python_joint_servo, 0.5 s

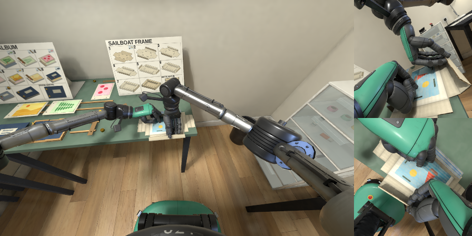R joints 67 8 -67 75 62 -102 53, 434 38 26, -71 -8 -70, 69 9 -72, 0, tips 16 39 124, 23 50 125, 5 51 124, -13 50 121, -28 49 110. L joints 70 52 -89 82 -19 39 83, 525 101 11, 7 -54 -84, -29 79 -53, 0, tips 21 -44 80, 17 -49 125, 6 -44 74, -10 -40 66, -23 -39 59. Torso joints 208. Base. Head 1 41. Camera 153 1 491, 63 1 -77, 1 -100 0
right.servo_j([1.177, 0.147, -1.175, 1.317, 1.084, -1.775, 0.922])
right.gripper.move(0.000)
right.move_thumb(0.016, 0.039, 0.124)
right.move_index(0.023, 0.050, 0.125)
right.move_middle(0.005, 0.051, 0.124)
right.move_ring(-0.013, 0.050, 0.121)
right.move_little(-0.028, 0.049, 0.110)
left.servo_j([1.214, 0.901, -1.549, 1.428, -0.336, 0.683, 1.440])
left.gripper.move(0.000)
left.move_thumb(0.021, -0.044, 0.080)
left.move_index(0.017, -0.049, 0.125)
left.move_middle(0.006, -0.044, 0.074)
left.move_ring(-0.010, -0.040, 0.066)
left.move_little(-0.023, -0.039, 0.059)
torso.move(0.208)
base.move(0.000, 0.000, 0.000)
head.move(0.013, 0.716)

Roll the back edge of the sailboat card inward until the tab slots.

right.servo_j([1.275, 0.135, -1.246, 1.244, 1.175, -1.742, 0.912])
right.move_thumb(0.021, 0.066, 0.110)
right.move_index(0.020, 0.034, 0.117)
right.move_middle(0.005, 0.047, 0.121)
right.move_ring(-0.011, 0.043, 0.117)
left.servo_j([1.208, 0.888, -1.558, 1.409, -0.342, 0.681, 1.440])
left.move_thumb(0.021, -0.045, 0.080)
left.move_index(0.018, -0.042, 0.123)
left.move_middle(0.006, -0.044, 0.075)
torso.move(0.206)
head.move(0.015, 0.716)
